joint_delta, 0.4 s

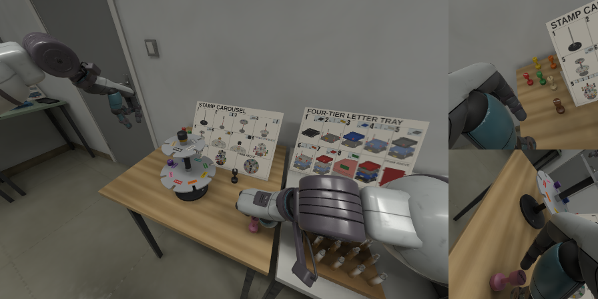R joints 122 42 -93 140 51 -60 22, 525 42 77, 34 -6 -94, 19 98 0, 17, tips 21 32 153, 22 85 155, 9 54 93. L joints 106 97 -55 114 85 -69 32, 617 563 258, 2 -11 -99, -98 -18 0, 15, tips 21 -33 153, 23 -83 155, 8 -55 93. Torso joints 291. Base. Head 22 35. Camera 256 33 498, 76 31 -57, 38 -92 0

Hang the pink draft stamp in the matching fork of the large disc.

R494501498499491502500483t500509500i501491500m500500500 Lt500500500i500500500m500500500 B500500500
